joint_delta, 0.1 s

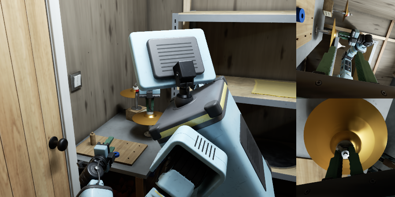R joints 142 81 -94 120 -78 105 -67, 389 -413 159, 0 -1 -100, -96 -29 0, 14. L joints 63 37 -44 120 -65 32 -144, 435 -5 148, 8 -99 8, 0 8 100, 40. Torso joints 373. Base. Camera -47 956 726, 29 -90 -33, -95 -30 -2

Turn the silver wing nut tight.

R500499500499500499510531 B500500500
